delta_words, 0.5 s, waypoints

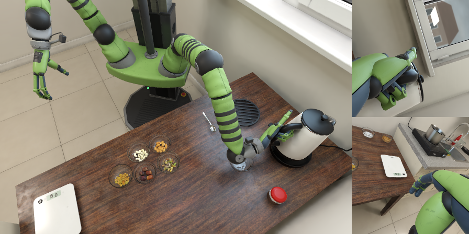R -523 610 594, 0 100 0, -27 0 -96, 118, tips 15 -28 141, 23 110 144, 6 110 144. L 444 682 363, 89 -33 -32, -35 -2 -94, 0, tips 66 -115 90, 23 -36 60, 6 -35 53. Camera 915, -3 83 56, 100 4 0

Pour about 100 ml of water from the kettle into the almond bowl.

R right 0 tipaway 0 L up 34 tipaway 1 tipright 1t494498499i499497498m499495501
